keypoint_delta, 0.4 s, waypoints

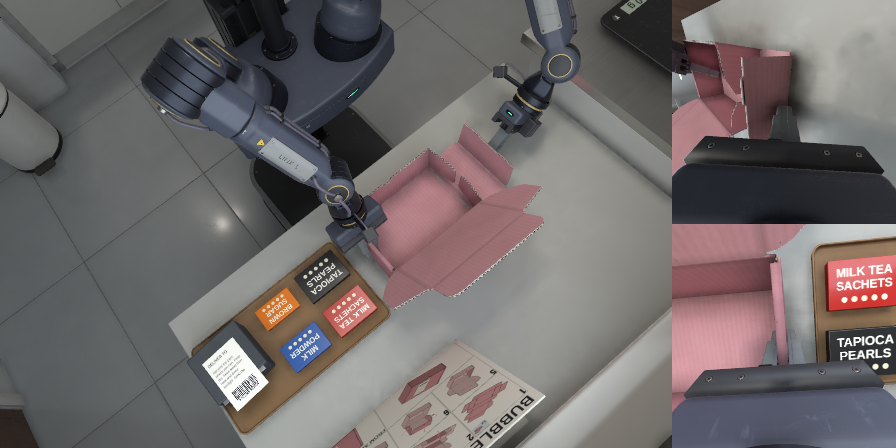R -71 1028 335, 23 92 -31, -79 -1 -62, 9. L 188 1013 542, -55 71 -44, 56 70 44, 0. Base. Camera 1051, -13 92 36, 99 14 0

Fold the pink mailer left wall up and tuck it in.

R501508501492498493507499505 L477468481530535526477476486 B500500500
